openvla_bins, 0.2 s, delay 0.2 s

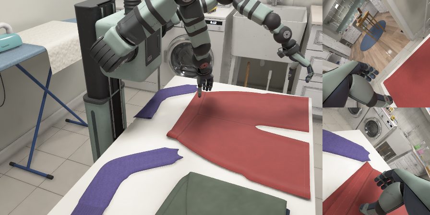R 173 -67 1234, -1 88 48, 42 -43 80, 58, tips 13 6 105, 17 78 105, 4 74 105, -10 74 102. L 581 -123 1246, 0 86 51, -95 -16 28, 55, tips 13 -7 105, 18 -76 106, 4 -75 105, -10 -76 102. Base. Camera 640, -1 -86 -51

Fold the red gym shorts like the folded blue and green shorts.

133 123 147 127 122 125 161 128 128 128 128 127 128 128 128 128 128 128 128 131 136 137 128 128 128 179 128 127 128 128 129 128 128 128 128 128 129 128 128 128 128
